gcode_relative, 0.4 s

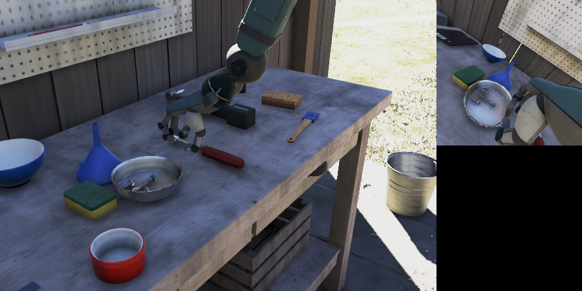R 368 563 98, -10 17 -98, 70 72 6, 15, tips 17 26 106, 17 68 107, 6 44 74. Camera -460 584 528, 88 -11 -46, -12 -99 0

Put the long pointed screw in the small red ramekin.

G91 G1 X10.4 Y41.2 Z-33.8 A-1.8 B2.2 C0.0 S14.8
